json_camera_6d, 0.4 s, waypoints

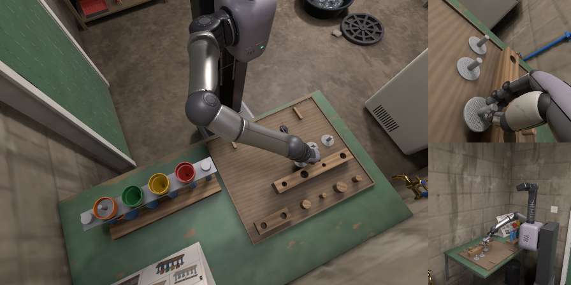R 333 60 823, 4 36 93, 100 -5 -2, 4, tips 12 29 104, 21 46 106, 5 46 105, -8 34 52. Base. Camera 869, -3 -36 -93
{"arm": {"position": [0.333, 0.060, 0.823], "rotation": [-0.042, -0.932, 0.360, 0.998, -0.052, -0.019], "gripper": 0.004, "thumb": [0.012, 0.029, 0.104], "index": [0.021, 0.046, 0.106], "middle": [0.005, 0.046, 0.105], "ring": [-0.008, 0.034, 0.052]}, "base": [0.000, 0.000, 0.000]}

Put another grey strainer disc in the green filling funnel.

{"arm": {"position": [0.274, 0.048, 0.748], "rotation": [0.163, -0.924, 0.347, 0.986, 0.143, -0.084], "gripper": 0.000, "thumb": [0.014, 0.038, 0.102], "index": [0.019, 0.040, 0.104], "middle": [0.005, 0.043, 0.103], "ring": [-0.008, 0.035, 0.049]}, "base": [0.000, 0.000, 0.000]}
